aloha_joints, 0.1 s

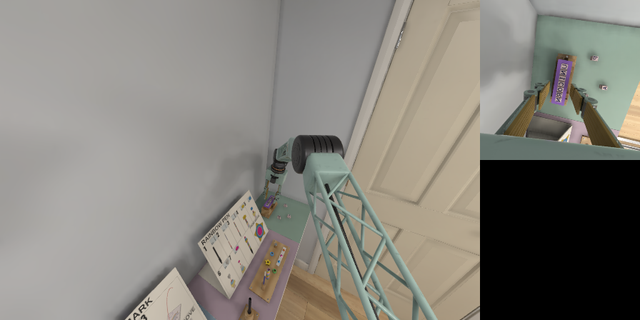R joints -30 66 56 7 56 24, 923 565 114, 0 12 -99, 4 -99 -12, 57. Torso joints 163. Base. Camera 57 261 863, 75 49 -45, 54 -84 0
[-0.532, 1.149, 0.969, 0.122, 0.969, 0.425, 0.32, 0.163, 0.000, 0.000, 0.000]

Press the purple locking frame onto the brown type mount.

[-0.475, 1.047, 1.166, 0.388, 0.818, 0.173, 0.32, 0.163, 0.000, 0.000, 0.000]
